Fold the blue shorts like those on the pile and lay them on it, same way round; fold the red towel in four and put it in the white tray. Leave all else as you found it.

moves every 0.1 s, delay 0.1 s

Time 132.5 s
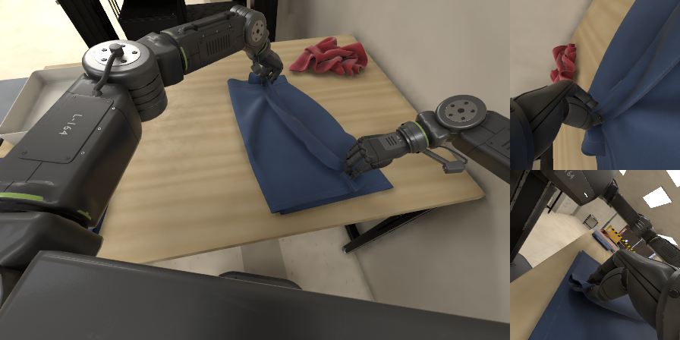C559 R557601311464593493409463482000t509530605i518539604m503542607r489538602l477540592e626563255 L511602394478596518409487460000t513468605i518455606m501457605r489462602l476427592e454549319 E508558

hold
hold
R501501498500500501500 L500500498499500501500
R504502498 L502501498499499502500
R507504498499500502500 L505503498498499504500
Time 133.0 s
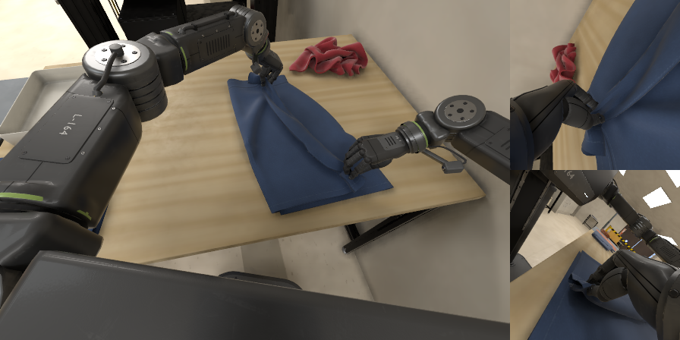C559 R558601311463593493409462482000t509530605i518539604m503542607r489538602l477540592e627564255 L511602394477596517409486460000t513468605i518455606m501457605r489462602l476427592e455549319 E508558

R510505498499500503500 L506503498498499505500
R510505498499500503500 L507503498498499505500
R510505498500500503500 L506502498498499505500
R507504498 L505502498499499504500
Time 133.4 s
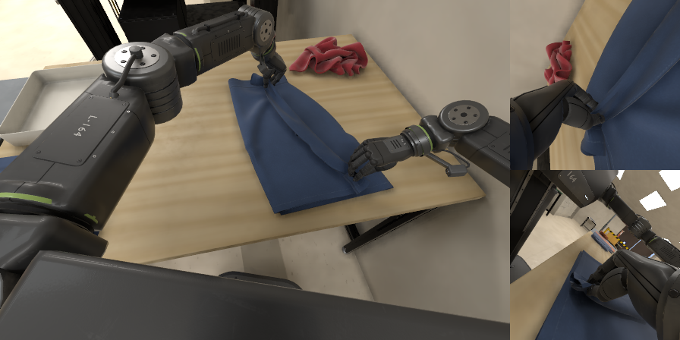C559 R561603310460591492411459482000t509530605i518539604m503542607r489538602l477540592e627564253 L513604393472595514411479460000t513468605i518455606m501457605r489462602l476427592e463550318 E508558

R506503498 L503501498499499503500
hold
R501500499499500500500
L499499498
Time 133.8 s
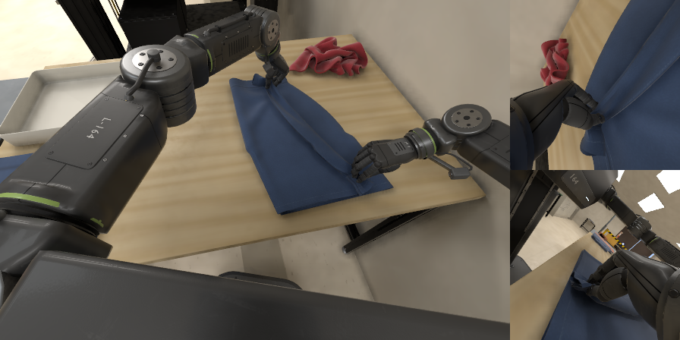C559 R563604310459591492411458482000t509530605i518539604m503542607r489538602l477540592e627565252 L514604393469594513412476459000t513468605i518455606m501457605r489462602l476427592e467550318 E508558

hold
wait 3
Rt507531484i498487493m501491494r500504501l498503501 Lt503470484i499516493m503505497r499496501
Rt504510495i500505500m500507498r498515502l496513502 Lt501492495i500498499m502493500r498485502l501503500
Rt503488500i501523502m500522500r498524501l499527500 Lt499515500i501482500m500480501r500475501l501504500
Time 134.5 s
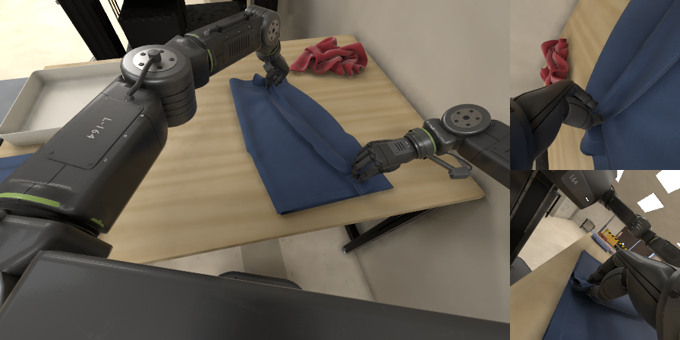C559 R563604310459591491411458482000t509530605i518539605m502542607r489539602l477541592e627565253 L514604393469594513412476459000t513468605i517455606m502457605r489461602l476427592e467550318 E508558

Rt504480501i500523501m502523500r500522500l501523499 Lt499522500i502479499m500482500r501476500l500502500
Rt503476501i499520499m502519499r501512499l502514498 Lt499526501i501479499m501485500r501486500l500499499
Rt501487500i499511499r502508499l502507499 Lt500513500i500490499m501491500r501493499l500500499
Rt500496499m500503499l501504499 Lt500504500i500498500r501496499
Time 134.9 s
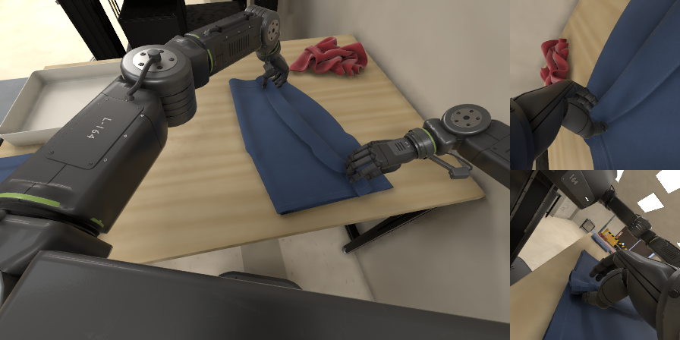C559 R563604310459591491411458482036t513515605i518562606m503564606r488563603l476565592e627565252 L514604393469594513412476459036t513485605i518435605m503438605r489436603l476430592e467550318 E508558

Rt500501500i500502500 Lt500499500m500498500l501501500
hold
hold
R500499500501500500500 L500499498
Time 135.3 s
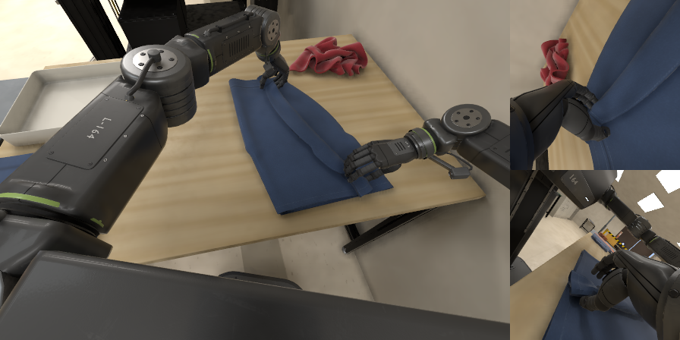C559 R563604310459591491411458482044t513511604i518567605m503568605r490567603l477569591e627565252 L514604393469594513412476459043t513489604i518433605m503433605r490432602l477430592e467550318 E508558

R501499500501500499500 L501499498501500499500
R503500500501500497500 L503500498502500498500
R504500500501500495500 L503500499504500497500
R504499500501500495500 L504499499504500497500
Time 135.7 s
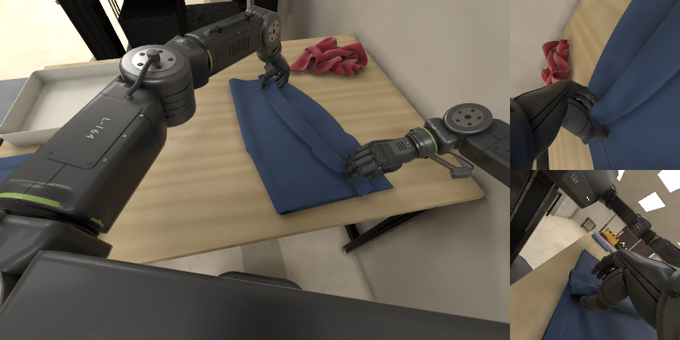C559 R564604310460591492410460482044t513511604i518567605m503568605r490567603l477569591e627564252 L515604393470594514412478459043t513489604i518433605m503433605r490432602l477430592e467550318 E508558

R504499501502500495500 L505499499504500497500
R505499501502500495500 L505499499504500497500
R505500501501500495500 L504500499504500497500
R504499500501500496500 L503500499503500497500
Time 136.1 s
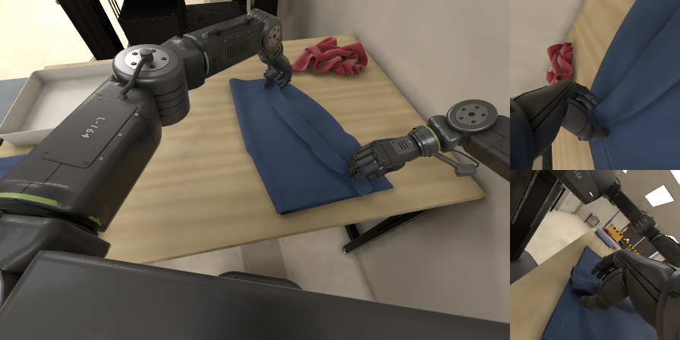C559 R566604311466594494408465481044t513511604i518567605m503567605r490567603l477569591e627563252 L517604394473595519411483458043t513489604i518433605m503433605r490432602l477430592e464550318 E508558

R502499500501500497500 L502499499502500497500
R501499499 L501499499
R500500499500500499500 L500499499501500499500
hold
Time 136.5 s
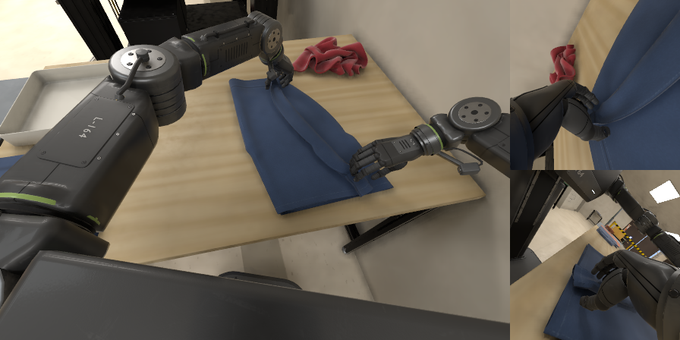C559 R567604311469595494407468481044t513511604i518567605m503567605r490567603l477569591e627563252 L519604394476595521411486457043t513489604i518433605m503433605r490432602l477430592e462551318 E508558

hold
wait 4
R497494500501499498500 L498494497499499499500
R495490501501499497500 L497490496498499497500
R494487501501498496500 L496486495497499496500
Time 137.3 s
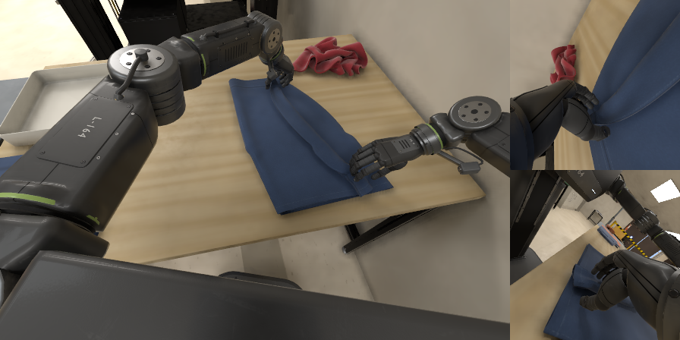C559 R567604311470595494407470480044t513511604i518567605m503567605r490567603l477569591e627563252 L518604394476595520411487457043t513489604i518433605m503433605r490432602l477430592e462550318 E508558

R493486501501498496500 L496486495497499495500
R493486501501498496500e498493509 L496486495497499495500
R494486501500498496500e498491510 L497487495497498496500
R495490500500499497500 L497491496498499497500
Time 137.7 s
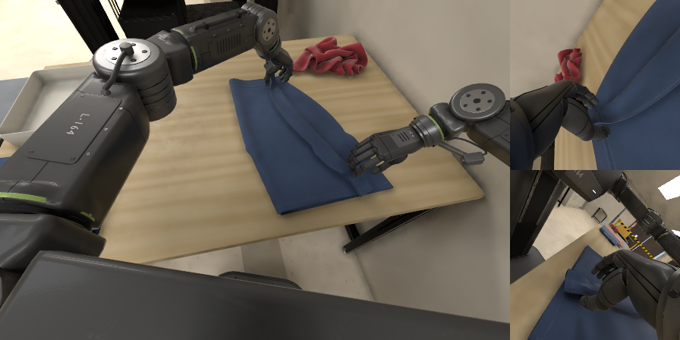C559 R565599312475597495406474478044t513511604i518567605m503567605r490567603l477569591e627561254 L518599393481597517411490456043t513489604i518433605m503433605r490432602l477430592e458549319 E508558

hold
L499497498
hold
hold
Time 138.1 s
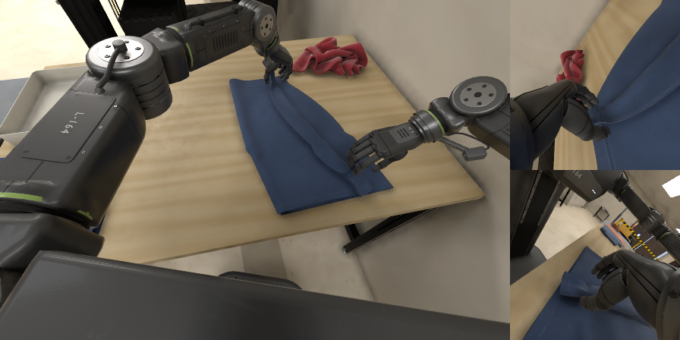C559 R565598312477597495406476478044t513511604i518567605m503567605r490567603l477569591e627559256 L518598392483597515411491456043t513489604i518433605m503433605r490432602l477430592e457548319 E508558

hold
R490499502501499498500t500506500i500495500m500495500r500494500l500493500 L496500493499499499500t500494500i500506500m500506500r500506500l500505500e492496500
R481499505501498497500t500512500i500489500m500489500r500488500l500488500e494498516 L494500486498499498500t500488500i500511500m500511500r500511500l500511500
R470500509502496495500t500512500i500488500m500488500r500487499l500487500e489496527 L491500479498498496500t500488500i500512500m500512500r500512500l500511500
R464501511502496493500t500505500i500494500m500494500r500496499l500496500e485496533 L490501474497498495500t500494500i500503500m500505500r500507500
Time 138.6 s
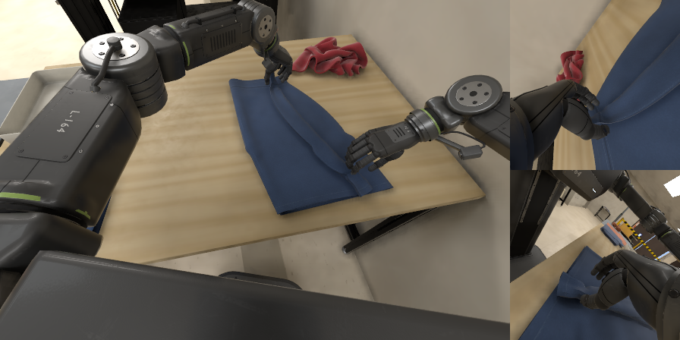C559 R562598313478597495405478476034t513516605i518563605m503563605r490562603l477563592e626559258 L517598390484598515411492455033t513484605i518438606m503438605r490437602l477435592e454547319 E508558

R462502513503495492500t500509498i500495499r500496500l500496500e483493535 L490502472497498495500t501491498i500506499m500503499r500505500l500506500
R464503513503495491500t499500500i500498500m500498500r500498500e481493535 L491503471496498495500t500499500i500503500m500502500r500502500l500502500
R468504514503495491500t500502500m500499500r500497500e479492535 L493505471496498495500t500498500i500502500m500501500r500502500l500503500
R471505514503495492500t501513496i500492498m501495499 L494506472496498494500t501486496i499508498m500505499
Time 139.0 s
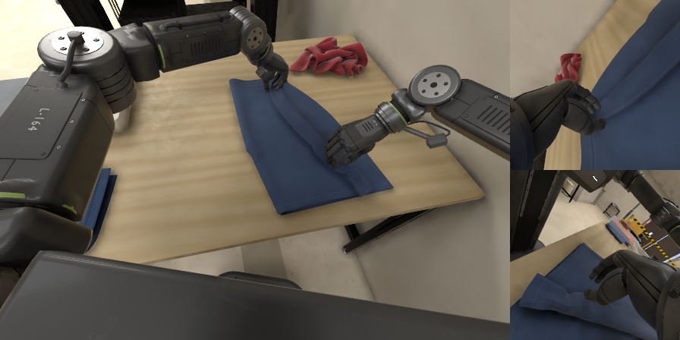C559 R550599317487599496405487470017t513526604i518554605m503556605r489554602l476556592e621557269 L515598381489599512412496453016t513474604i518446605m504445605r490446602l477444592e442545319 E508558

R475506514503495492500t500500501i500499500m500498500e478493530 L497507474496498494500t499500500i500501500m500502500l500501500
R479507515503496492500t500506498i500496499e479490527 L499508475496498495500t500494498i500504499m500502499
R484511514502497494500t501514495i500492498m500495499e481494522 L501512478t499506502i500497501m500499501
R489515513t500497501i500501501m500499501e485500516 L502515480
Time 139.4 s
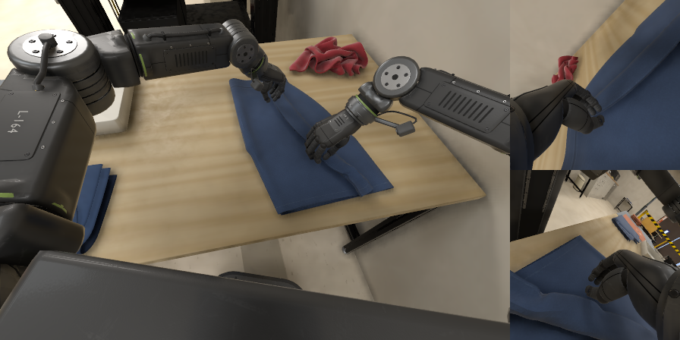C559 R542601322497600499407497465010t513529604i518551605m503553605r490553602l476555592e613554279 L514601372495600507413500451009t513470603i518450605m504448605r490446602l477445592e434545317 E508558

R493516510e489506510 L502515484499500499500
R496513507501500500500m500502501 L502513488
R498508503 L501508492
Ri500501500
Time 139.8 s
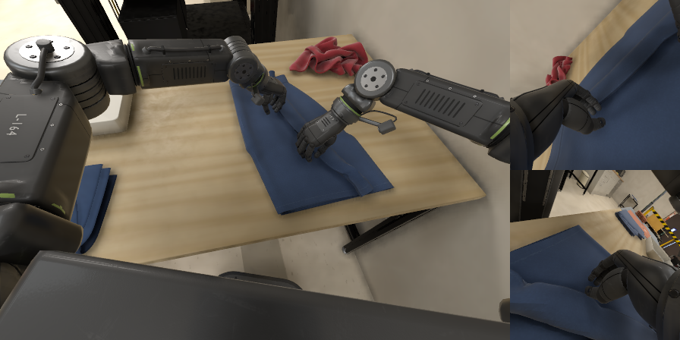C559 R539606327500600499407500463011t513528604i518551605m503552606r490553602l476555592e609555284 L515606367497600506413500451013t512473604i517448605m503447606r490447602l477445592e432547317 E508558

R499501500
hold
hold
hold
R504499500 L504500501
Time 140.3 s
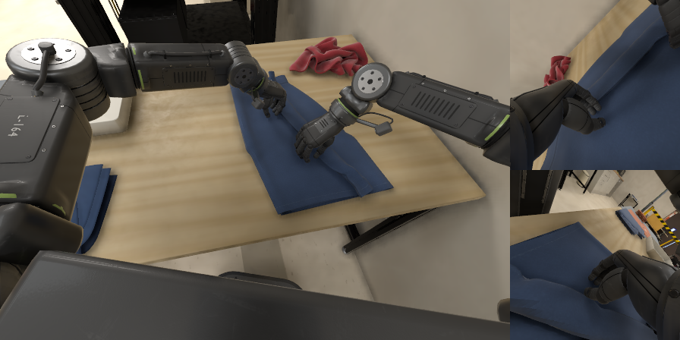C559 R539607327500600500407500463013t513527605i518552605m503552605r490553602l476555592e609556284 L515607366497600506413500451013t512473604i517448605m503447606r490447602l477445592e432547317 E508558

R509499502500501500500 L509500503
R515499505500502500500 L515500505501500501500
R519500506500502500500 L519499507
R521500507500502500500 L522499507502499501500
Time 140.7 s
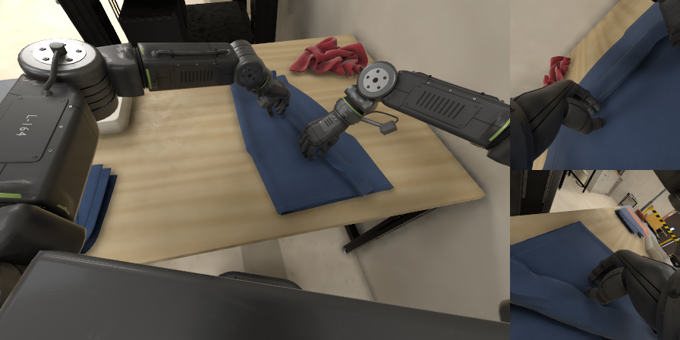C559 R542607329500600500406500465013t513527605i518552605m503552605r490553602l476555592e610556283 L518608367496600506413500451013t512473604i517448605m503447606r490447602l477445592e435548317 E508558

R522499507500502500500e505493496 L523499508
R522499508500503500500e505490496 L523499508502499501500
R522499508501503500500e505490496 L523499508
R522499508501503500500 L522499508502499500500
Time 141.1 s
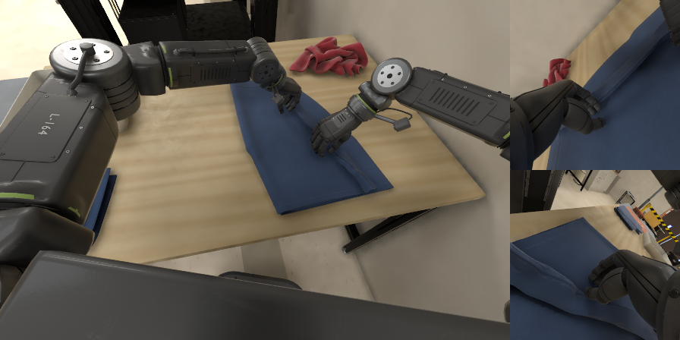C559 R551607332500600500405500468013t513527605i518552605m503552605r490553602l476555592e612553281 L527607371495600507414499450013t512473604i517448605m503447606r490447602l477445592e446549319 E508558

R523499507500503500500e504495496 L522499508502499500500
R522499507e502494498 L522499508
R522499508500502499500e501495499 L522500507502500501500
R522499508500503499500e501497499 L522500507
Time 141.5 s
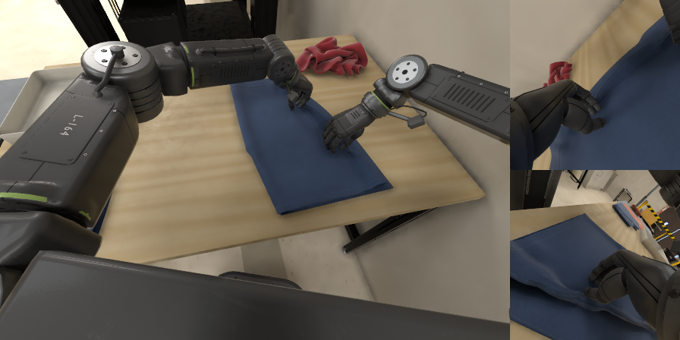C559 R557608334499600500404499470013t513527604i518552605m503552605r490553602l476555592e613552280 L534608374494599508414499449013t512473604i517448605m503447606r490447602l477445592e453550319 E508558

R522500508e501499498 L522500507502499501500
R522500507500503500500e501495499 L523499508
R521499507500503500500e500492501 L522499508502499500500
R520499507 L521499507502499500500
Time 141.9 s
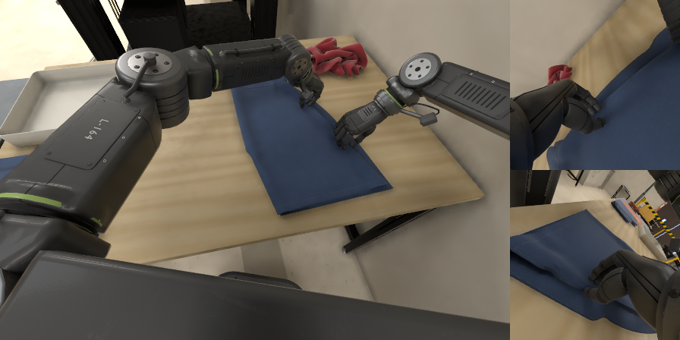C559 R565608337499600500404499474013t513527605i518552605m503552605r490553602l476555592e614551279 L542608377493599510414499449013t512473604i517448605m503447606r490447602l477445592e464551318 E508558

R518498507501502499500 L518499506
R514499505 L515499505502500500500
R511499503500502500500 L511499503
R506499502500501500500 L506499501
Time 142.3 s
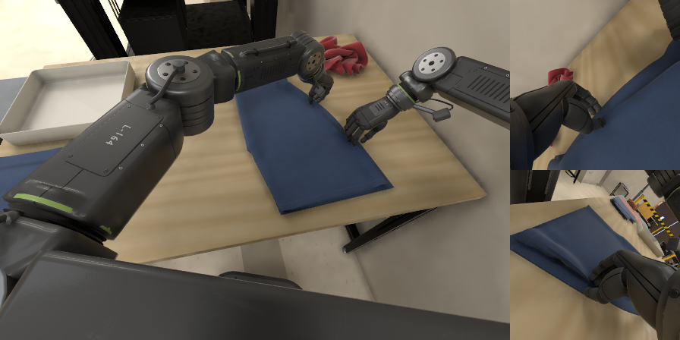C559 R572607340500600500403500476013t513527605i518553605m503553606r490553602l476555592e614549279 L549607380493599511414500448014t512474604i517448605m503447606r490447602l477445592e476553315 E508558

hold
hold
Lt501500500
hold
hold
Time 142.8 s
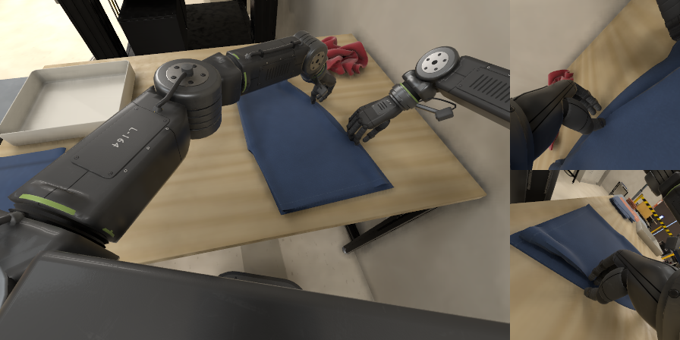C559 R573607341500600500403500476013t513527605i518553605m503553606r490553602l476555592e614549279 L550607380493599512414500448014t513474604i517448605m503447606r490447602l477445592e478553314 E508558

R499497499e498497502 L499497499e504501498
R499492499e498492502 L498491499e504496498
R499483499e498484502 L498483498e504487498
R499474498e498475502 L498475498e503477498
R499468498e499470501 L498468498e503470499
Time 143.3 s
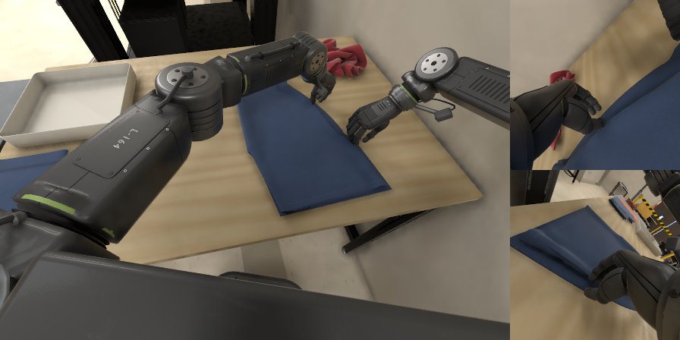C559 R573608341500600500403500476013t513527605i518553605m503553606r490553602l476555592e614548279 L550608380493599512414500448014t513474604i517448605m503447606r490447602l477445592e478554314 E508558

R499464499e499468501 L498463498e502468500
R499464499e499470502 L499463498e502468500
R499469499e499473502 L499468498e503473499
R499472499e498475502 L498473498e504475499
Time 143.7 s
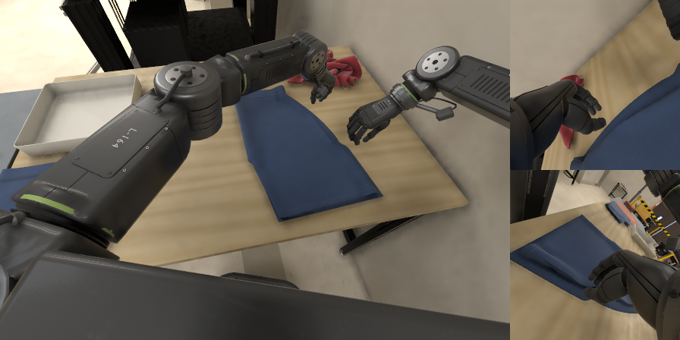C559 R573606340500600500403500476013t513527605i518553605m503553606r490553602l476555592e614549279 L550606381493599512414500448014t513474604i517448605m503447606r490447602l477445592e477554314 E508558

R499477499e498476503 L498478498e504477498
R499485499e498482503 L498485498e503484498
hold
hold
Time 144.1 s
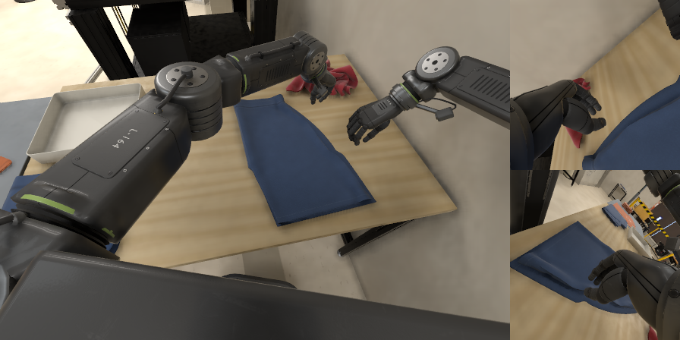C559 R573607340500600500403500476013t513527605i518553605m503553606r490553602l476555592e614549279 L550608381493599512414500448014t513474604i517448605m503447606r490447602l477445592e478555314 E508558

hold
R497498500500504500500t500497500i500503500m500503500r500503500l500503500 L494498495500497500500t500503500i500496500m500497500r500497500l500497500
R496498501500508500500t500491500i500508500m500508500r500508500l500508500 L489498491500494500500t500509500i500491500m500491500r500492500l500491500
R494499503500514500500t500486500i500513500m500513500r500510500l500511500 L482499486499490499500t500514500i500486500m500487500r500491500l500488500e469499510
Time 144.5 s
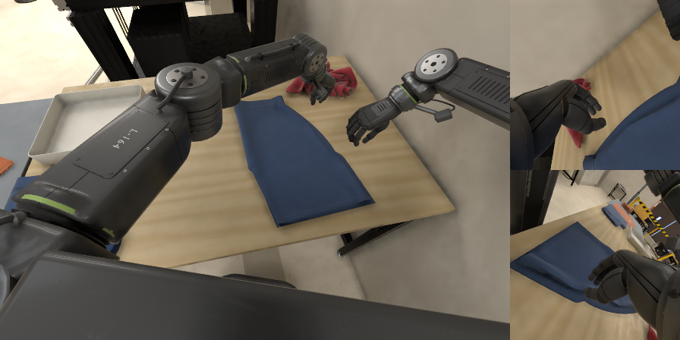C559 R573608340500600500403500477014t513526605i518553605m503553605r489554602l476555592e614549279 L549608380493599512415500448015t513474604i517447605m503447606r490446602l477445592e477555314 E508558

R492500504500518500500t500483500i500517500m500514500r500513500l500516500 L478500483498487498500t500517500i500483500m500486500r500487500l500483500
R492501505500520500500t500484500i500515500m500515500r500516500l501513500 L475500481498485497500t500515500i500485500m500486500r500485500l500486499
R491501505500521500500r500512500 L475501481498484497500i500491500
R492502505501521500500 L475502480498485498500
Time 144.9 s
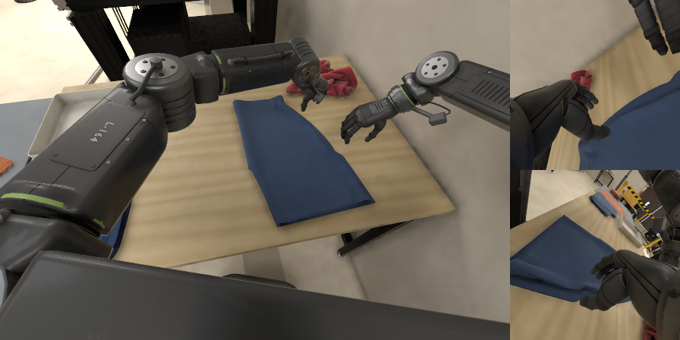C559 R571608342500600500400500496048t513509605i518570606m503569606r489569602l476573592e616549277 L543608375493599510423501436049t513491605i517429605m503431606r490432602l477426592e464553318 E508558

R492502505501521500500l500502499 L476502481498485498500
R491503506500521500500e502495498 L477503481498485498500
R490503506500521500500 L477504481498484498500
R490504505500521500500l500500501 L477504481498484498500
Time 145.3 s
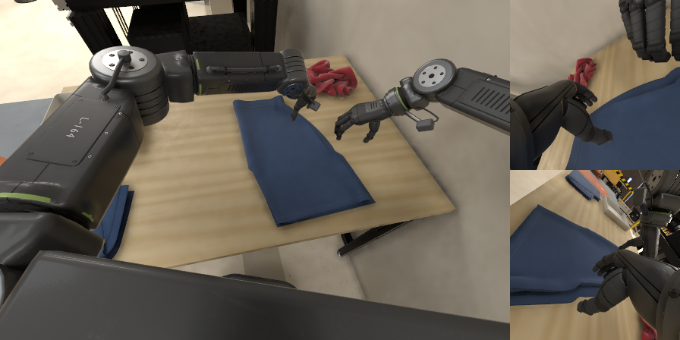C559 R568609344500600500402500522059t513503605i518575605m503574606r489575602l477576591e617548275 L535609369495600507436502423058t513496605i517425605m503426606r490425602l477426592e454551319 E508558

R491504505501521500500 L477505481498484498500
R491505505501522500500l500500501 L477505481498485498500
R491506505500522500500 L478506481498485498500
R490506505500521500500 L478506481498485498500e486496499
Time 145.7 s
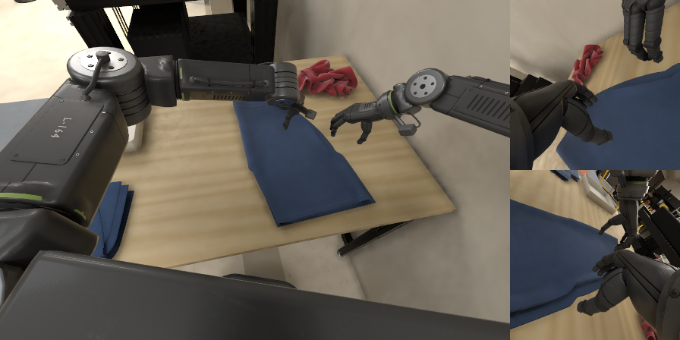C559 R565610347500600500411500546059t513503605i518575605m503575606r489575602l477575592e618546274 L528610363497600504452502412058t513496605i517425605m503426606r490425602l477426592e446552319 E508558

R489506505500521500500 L478507481498484498500
R490506505501521500500l500499500 L478507482498484499500
R489506505501521500500 L479507481498484499500
R488507505500521500500 L479508480498483499500e492498499
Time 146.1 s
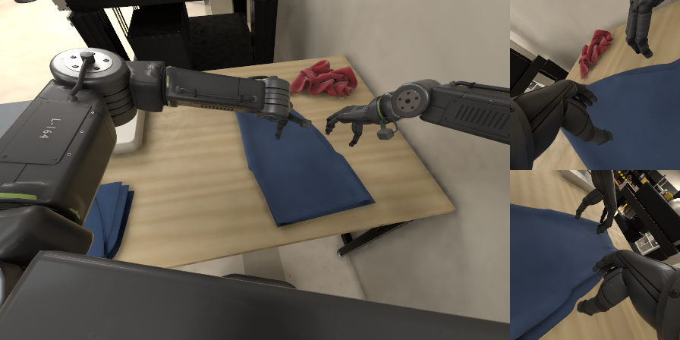C559 R562614349500600500428500569059t513503605i518575605m503575606r489575602l477576591e616542276 L520613355499600502471501404058t513496605i517425605m503426606r490425602l477426592e440552318 E508558

R488508505500521500500e491496511 L478509478499483499500e496492500
R487510505500521500500 L477510477499482500500e498491500
R486512506500521500500e493503508 L477512477500481501500e500491500
R486515506501521500500e492506510 L479515478500481501500e504493501
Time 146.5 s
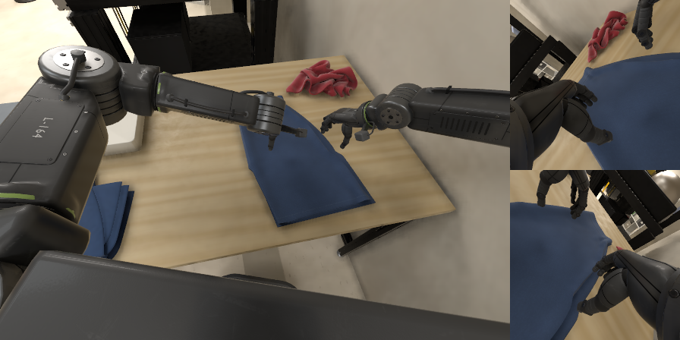C559 R559616351500600499445501583059t513503605i518575605m503575606r489575602l477575591e614541279 L514616349500600501489501401058t513496605i517425605m503426606r490425602l477426592e438550318 E508558

R488517506501521500500e490518513 L481518481500481501500e510493502
R491520504501520500500e490521510 L486519486499483501500e513496502
R494521502501518500500 L491521490499485501500e516499502
R497521501501512500500 L496521494500490500500e518498502
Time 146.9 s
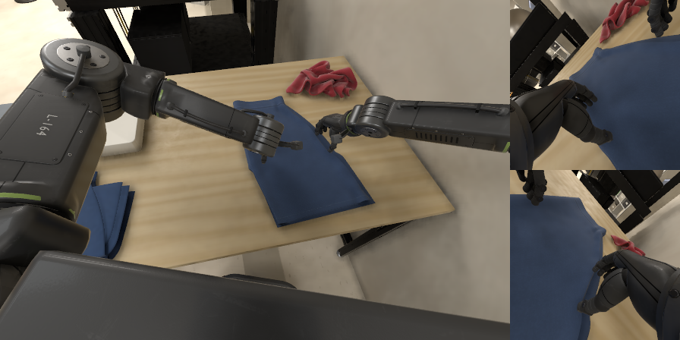C559 R555623353500600499467501594059t513503605i518575605m503575606r489575602l477575591e611546283 L507622342500600501511501401058t513496605i517425605m503426606r490425602l477426592e440548318 E508558

R498521499 L498521497500495500500e518496502
R499515499 L499515499
R500507499
hold
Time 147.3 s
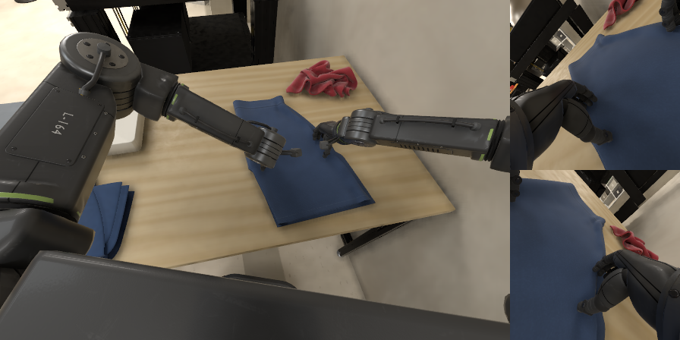C559 R554630353500600500477500597059t513503605i518575605m503575606r489575602l477575591e609551284 L506629341500600500520500402058t513496605i517425605m503426606r490425602l477426592e445547319 E508558

hold
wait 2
R499501499 L499501499
R499503499 L499503499
R499504499 L499505499
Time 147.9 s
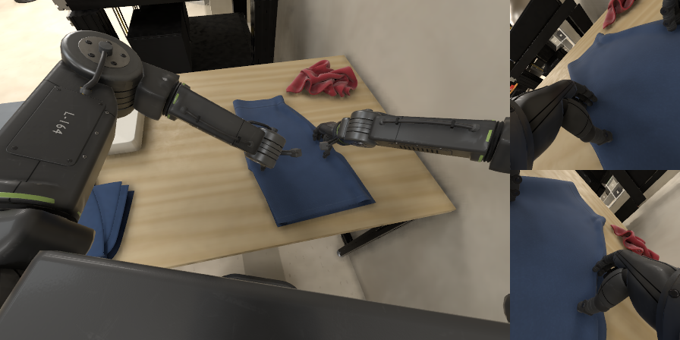C559 R554630353500600500477500597059t513503605i518575605m503575606r489575602l477575591e609552284 L506630341500600500520500402058t513496605i517425605m503426606r490425602l477426592e446547319 E508558

L499505499
L499504499
L499504499m500499500
R499502499
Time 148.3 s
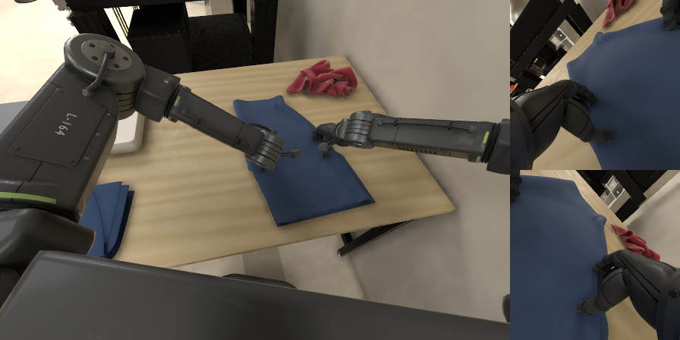C559 R554631354500600500477500597059t513503605i518575605m503575605r489575602l477575591e609553285 L506631342500600500520500402058t513496605i517425605m503425605r490425602l477426592e446548319 E508558

Rt500501500 L499502499t499500500
Lr499499500
hold
R500502499
hold
Rm501500500 Lt499501500
hold
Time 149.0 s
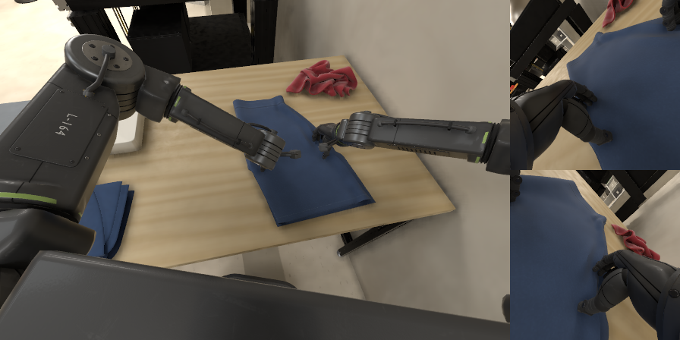C559 R554631354500600500477500597059t513504605i518575605m503575604r489575602l477575591e609553285 L506631342500600500520500402058t513496605i518425605m504425605r489425602l477425592e446548319 E508558

hold
Rm500500499 Li501500500
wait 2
Ri499500499
Rt500505500i500496500m500495501r500495500l500493501 Lt500495500i500505500m500505500r500505500l500504500
Ri500495500 Ll500504500
Ri500494501m500495501r500495500l500494500 L499503499i500505500m500505500l500503500
Rt500505500i500494500m500495500r500495500l500496500 Lt500495500i500505500m500505500r500505500l499499499
Rt500505500m500495500r500495500l500496500 L499502499i500505500m500505500r500505500l499498498
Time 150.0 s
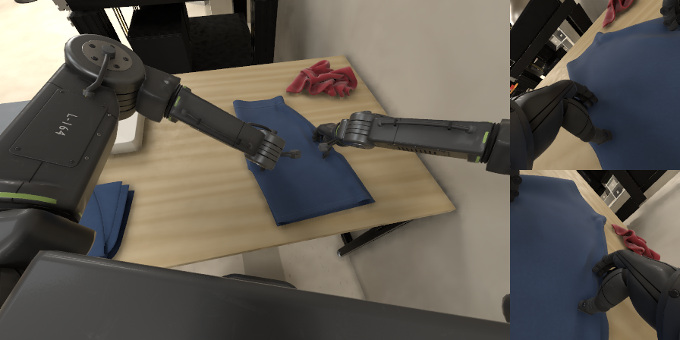C559 R554631354500600500477500597055t512505604i518572605m503572605r489571602l477568592e609553285 L506631342500600500520500402054t513495604i518428605m504428605r490429602l478431593e446548319 E508558

Rt500505500i500495500m500495500r500495500l500495500 Lt500495500i500505500r500505500l499496498
Rt500505500i500495500m500495500r500495500l500495500 Lt500495500i500505500m500505500r500505500l499494498
Rt500506500i500495500m500495500r500495500l500495500 Lt500495500i500505500r500505500
Ri499495500m500495500r500495500l500495500 Lt500495500i500505500m500505500r500505500
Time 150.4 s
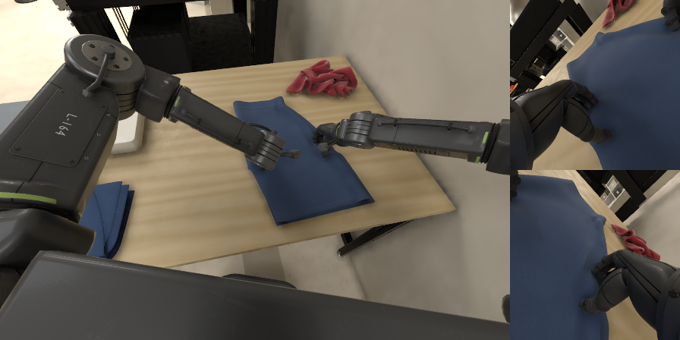C559 R554631354500600500477500597048t512507604i518568605m503568605r490565602l477563592e609553285 L506631342500600500520500402048t513493604i518432605m504432605r490433602l477428592e446548319 E508558

Rt500506500i499495500m500495500r500495500l500495500 Lt500494500i500505500m500504500r500505500
Ri500495500m500495500r500495500l500495500 Li500505500m500504500r500505500
Rt501506500i500495500m500495500r500495500l500495500 Li500505500m500504500r500505500
Rt501506500i500495500m500494500r500495500l500495500 Lt500495500i500505500m500504500r500506500
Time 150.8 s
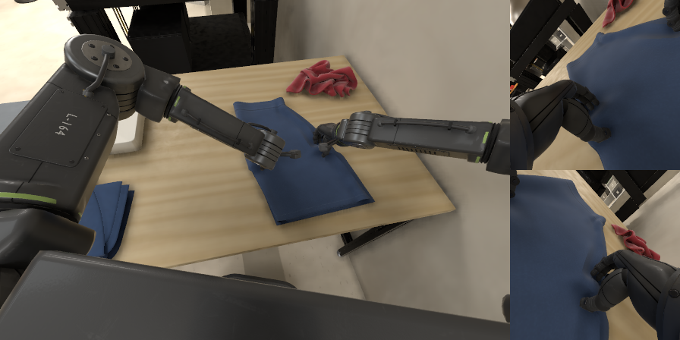C559 R554631354500600500477500597041t512510604i518564605m503563606r490559602l476557592e609553285 L506631342500600500520500402042t513491604i518436605m504437605r490438602l476425591e446548319 E508558

Rt501506500i500495500m500494500r500495500l500494500 Lt500495500i500505500m500504500r500506500
Rt500506500i500494500m500494500r500495500l500494500 Lt500494500i500506500m500504500r500506500
Rt500506500i500494500m500494500r500495500l501494500 Li500506500m500504500r500506499
Rt500507500i500494500m500494500r500495500l501494500 Lt500494500i500506500m500504501r500507499
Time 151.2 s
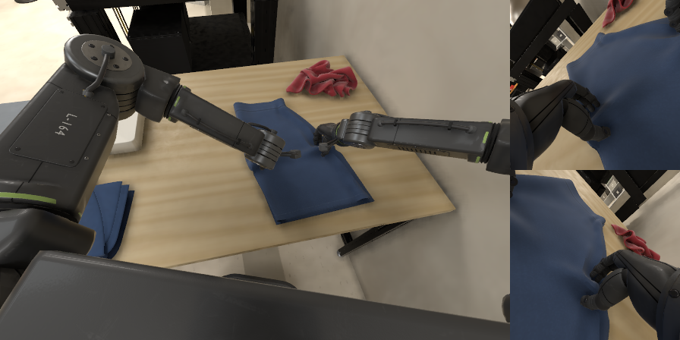C559 R554631354500600500477500597033t512513605i518559606m503558606r490552602l476550592e609553285 L506631342500600500520500402036t513489605i518440606m504441605r490444603l476425591e446548319 E508558

Rt500507500i500494500m500493500r500495500l500494500 Li500507500m500504501r500506499
Rt500508500i500493500m500493499r500495500l500494500 Lt500494500i500507500m500505500r500505500
Rt500509500i500493500m500493499r500495500l500495500 Lt500494500i500508500m500506500r500505500
Rt500510499i500493499m500493499r500494500 Lt500494500i500508499m500506500r500505500
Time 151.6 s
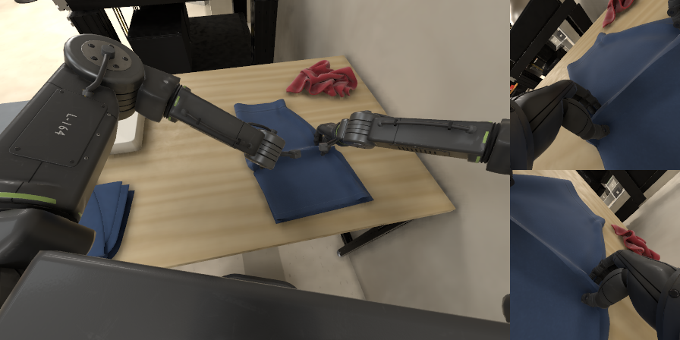C559 R554631354500600500477500597023t512517605i518553606m503552606r489546602l476543592e609553285 L506631342500600500520500402028t513487605i518445606m504446606r490451602l476425591e446548320 E508558

Rt500510499i499492499m500494499r500494500 Lt500493500i500509499m500506500r500505500
R500502500t500504499i499491499m500494500r500495500 Lt500492500i500509499m500506500r500505500
Rm500494500 Lt500497499i500508499m499506499r500505500
Ri500491498m500494500 Li499509498m499506499r500505500
